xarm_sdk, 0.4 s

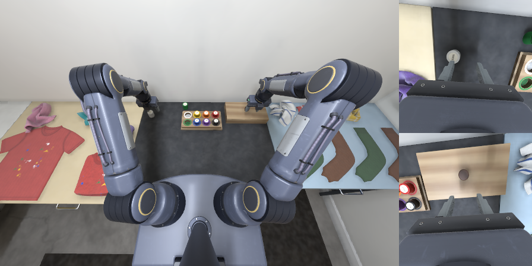R 560 -315 928, 21 0 -98, -1 -100 0, 53. L 597 299 882, 21 -1 -98, -1 -100 0, 53. Base. Head 0 60. Camera 41 0 1551, 50 0 -87, 0 -100 0
right.set_servo_cartesian([560.2, -314.7, 928.4, -179.9, -12.0, -0.6])
right.set_gripper_position(410)
left.set_servo_cartesian([596.7, 299.4, 882.2, 179.8, -11.9, -0.7])
left.set_gripper_position(410)
base.move(0.0, 0.0, 0.0)
head.move(0.0, 60.0)

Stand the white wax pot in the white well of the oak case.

right.set_servo_cartesian([560.2, -314.8, 928.3, -179.9, -12.0, -0.6])
left.set_servo_cartesian([603.5, 327.7, 868.8, 179.9, -12.0, -0.7])
left.set_gripper_position(433)
base.move(-0.1, -0.1, 0.0)
